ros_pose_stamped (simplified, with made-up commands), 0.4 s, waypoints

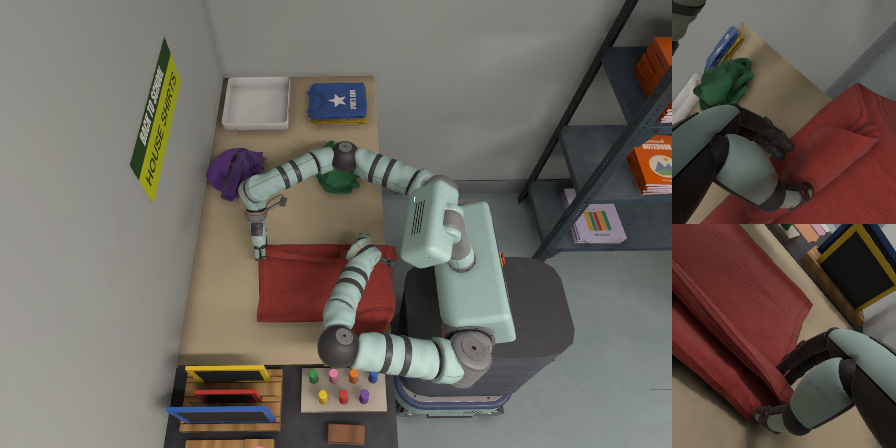R 659 -158 824, 0 0 -100, 5 100 0, 34, tips 13 16 105, 18 63 105, 3 63 105. L 356 -137 829, 0 0 -100, -3 100 0, 34, tips 13 -16 104, 18 -62 106, 4 -63 105. Base. Camera 424 539 2129, 1 -52 -86, -100 0 -1
right_pose: {position: {x: 0.6585, y: -0.1580, z: 0.8240}, orientation: {x: -0.027, y: -1.000, z: -0.001, w: 0.002}}
right_gripper: {position: 0.0339}
right_thumb: {thumb_x: 0.0129, thumb_y: 0.0161, thumb_z: 0.1045}
right_index: {index_x: 0.0175, index_y: 0.0625, index_z: 0.1050}
right_middle: {middle_x: 0.0032, middle_y: 0.0626, middle_z: 0.1050}
left_pose: {position: {x: 0.3556, y: -0.1371, z: 0.8292}, orientation: {x: -0.015, y: 1.000, z: 0.002, w: 0.002}}
left_gripper: {position: 0.0336}
left_thumb: {thumb_x: 0.0130, thumb_y: -0.0163, thumb_z: 0.1042}
left_index: {index_x: 0.0180, index_y: -0.0624, index_z: 0.1056}
left_middle: {middle_x: 0.0039, middle_y: -0.0627, middle_z: 0.1052}
base: {forward: 0.0000, left: 0.0000, turn_left: 0.000}

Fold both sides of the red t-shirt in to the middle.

right_pose: {position: {x: 0.6580, y: -0.1637, z: 0.8501}, orientation: {x: -0.027, y: -0.995, z: -0.094, w: -0.002}}
right_gripper: {position: 0.0337}
right_thumb: {thumb_x: 0.0131, thumb_y: 0.0161, thumb_z: 0.1042}
right_index: {index_x: 0.0175, index_y: 0.0624, index_z: 0.1050}
right_middle: {middle_x: 0.0032, middle_y: 0.0632, middle_z: 0.1048}
left_pose: {position: {x: 0.3553, y: -0.1493, z: 0.8541}, orientation: {x: -0.019, y: 0.995, z: 0.095, w: -0.002}}
left_gripper: {position: 0.0341}
left_thumb: {thumb_x: 0.0128, thumb_y: -0.0158, thumb_z: 0.1043}
left_index: {index_x: 0.0179, index_y: -0.0630, index_z: 0.1052}
left_middle: {middle_x: 0.0038, middle_y: -0.0634, middle_z: 0.1052}
